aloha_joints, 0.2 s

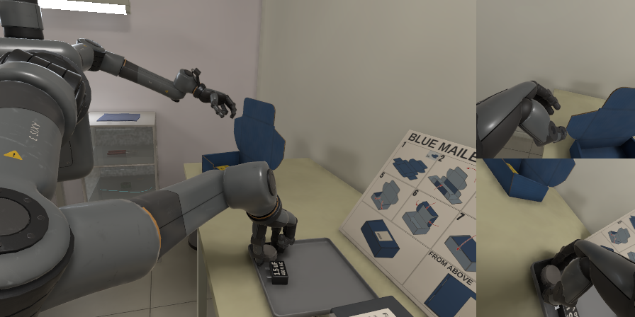R joints -27 76 -4 137 43 -45 29, 427 -309 20, 0 0 -100, 95 31 0, 50, tips 17 14 123, 27 80 125, 6 80 125, -13 40 66. L joints 73 87 -93 86 -12 28 162, 659 280 201, 6 -74 -67, -100 -8 0, 35, tips 17 -21 123, 26 -72 125, 6 -72 125, -13 -40 67. Torso joints 623. Base. Camera 74 -711 407, 52 79 -32, 84 -53 4
[1.272, 1.523, -1.629, 1.495, -0.208, 0.485, 2.836, 0.36, 0.017, -0.021, 0.123, 0.026, -0.072, 0.125, 0.006, -0.072, 0.125, -0.013, -0.040, 0.067, -0.468, 1.321, -0.067, 2.384, 0.744, -0.785, 0.510, 0.52, 0.017, 0.014, 0.123, 0.027, 0.080, 0.125, 0.006, 0.080, 0.125, -0.013, 0.040, 0.066, 0.623, 0.000, 0.000, 0.000]

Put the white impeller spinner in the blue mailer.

[1.272, 1.523, -1.628, 1.495, -0.208, 0.485, 2.835, 0.36, 0.017, -0.021, 0.123, 0.025, -0.072, 0.125, 0.006, -0.072, 0.125, -0.013, -0.040, 0.067, -0.468, 1.321, -0.068, 2.385, 0.744, -0.785, 0.510, 0.41, 0.017, 0.019, 0.123, 0.027, 0.075, 0.125, 0.006, 0.075, 0.125, -0.013, 0.040, 0.067, 0.623, 0.000, 0.000, 0.000]
